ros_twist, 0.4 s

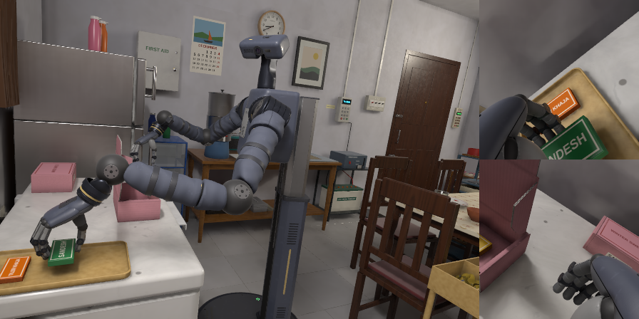R 517 -129 979, -13 22 -97, 88 47 -1, 49, tips 15 15 124, 21 79 126, 3 79 126, -13 79 122, -27 81 109. L 600 507 899, 0 0 -100, -96 -28 0, 45, tips 15 -16 124, 21 -76 125, 4 -76 125, -12 -75 122, -28 -72 109. Base. Camera 313 1218 1281, -15 -97 -19, -99 13 10

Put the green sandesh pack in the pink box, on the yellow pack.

right_twist: {linear: {x: 0.000, y: 0.000, z: 0.000}, angular: {x: 0.00, y: 0.00, z: 0.00}}
right_gripper: {position: 0.049}
right_thumb: {thumb_x: 0.000, thumb_y: 0.000, thumb_z: 0.000}
right_index: {index_x: 0.000, index_y: 0.000, index_z: 0.000}
right_middle: {middle_x: 0.000, middle_y: 0.000, middle_z: 0.000}
right_ring: {ring_x: 0.000, ring_y: 0.000, ring_z: 0.000}
right_little: {little_x: 0.000, little_y: 0.000, little_z: 0.000}
left_twist: {linear: {x: -0.118, y: -0.136, z: 0.086}, angular: {x: 0.00, y: 0.00, z: 0.04}}
left_gripper: {position: 0.030}
left_thumb: {thumb_x: 0.000, thumb_y: 0.000, thumb_z: 0.000}
left_index: {index_x: 0.000, index_y: 0.000, index_z: 0.000}
left_middle: {middle_x: 0.000, middle_y: 0.000, middle_z: 0.000}
left_ring: {ring_x: 0.000, ring_y: 0.000, ring_z: 0.000}
left_little: {little_x: 0.000, little_y: 0.000, little_z: 0.000}
cmd_vel: {linear: {x: 0.000, y: 0.000}, angular: {z: 0.000}}
